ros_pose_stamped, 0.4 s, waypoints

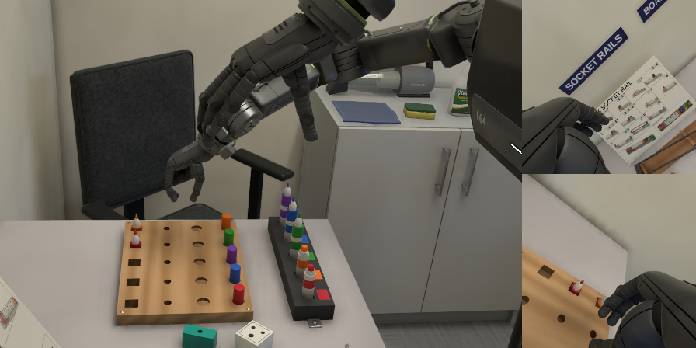R 579 -291 120, -1 1 -100, 98 -21 -1, 23, tips 13 22 105, 20 57 106, 5 57 106, -8 34 56, -18 33 50. L 529 265 486, 0 0 -100, -100 0 0, 81, tips 13 10 103, 18 -89 104, 3 -90 105, -11 -90 102, -24 -88 86. Base. Camera 621 836 720, -15 -89 -43, -99 13 7
right_pose: {position: {x: 0.5795, y: -0.2908, z: 0.1201}, orientation: {x: -0.779, y: -0.627, z: 0.003, w: 0.007}}
right_gripper: {position: 0.0225}
right_thumb: {thumb_x: 0.0128, thumb_y: 0.0218, thumb_z: 0.1047}
right_index: {index_x: 0.0197, index_y: 0.0570, index_z: 0.1059}
right_middle: {middle_x: 0.0051, middle_y: 0.0568, middle_z: 0.1056}
right_ring: {ring_x: -0.0082, ring_y: 0.0337, ring_z: 0.0558}
right_little: {little_x: -0.0180, little_y: 0.0330, little_z: 0.0503}
left_pose: {position: {x: 0.5290, y: 0.2654, z: 0.4863}, orientation: {x: 0.707, y: -0.707, z: -0.001, w: 0.000}}
left_gripper: {position: 0.0806}
left_thumb: {thumb_x: 0.0126, thumb_y: 0.0103, thumb_z: 0.1033}
left_index: {index_x: 0.0178, index_y: -0.0890, index_z: 0.1043}
left_middle: {middle_x: 0.0034, middle_y: -0.0895, middle_z: 0.1052}
left_ring: {ring_x: -0.0106, ring_y: -0.0901, ring_z: 0.1021}
left_little: {little_x: -0.0237, little_y: -0.0879, little_z: 0.0857}
base: {forward: 0.0000, left: 0.0000, turn_left: 0.000}

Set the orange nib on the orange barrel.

right_pose: {position: {x: 0.6665, y: -0.3257, z: 0.0664}, orientation: {x: -0.791, y: -0.612, z: 0.000, w: 0.001}}
right_gripper: {position: 0.0227}
right_thumb: {thumb_x: 0.0129, thumb_y: 0.0215, thumb_z: 0.1047}
right_ring: {ring_x: -0.0082, ring_y: 0.0337, ring_z: 0.0552}
right_little: {little_x: -0.0178, little_y: 0.0330, little_z: 0.0499}
left_pose: {position: {x: 0.5289, y: 0.2654, z: 0.4862}, orientation: {x: 0.707, y: -0.707, z: 0.000, w: 0.001}}
base: {forward: 0.0000, left: 0.0001, turn_left: 0.000}
